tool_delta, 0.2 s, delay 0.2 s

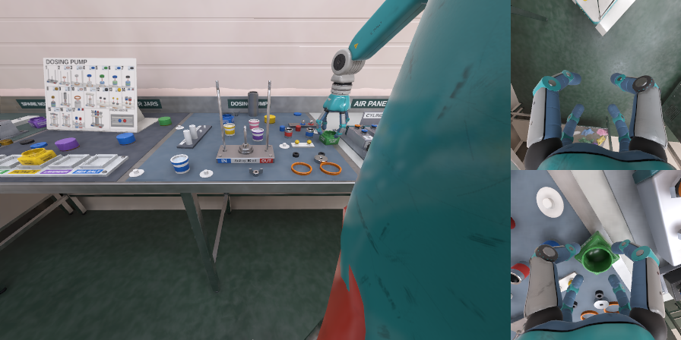R 276 235 598, 0 100 1, 22 0 -98, 62, tips 0 -38 123, 38 0 123, 0 38 123, -38 0 123. L -336 146 -115, -1 100 0, 81 1 -59, 59, tips 0 36 123, 36 0 123, 0 -36 123, -36 0 123. Base. Head -54 34. Camera 282, 0 57 82, 100 0 0

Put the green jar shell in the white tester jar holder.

R500500529500500500499t500500500i500500500m500500500r500500500 L500500500500500500501t500500500i500500500m500500500r500500500
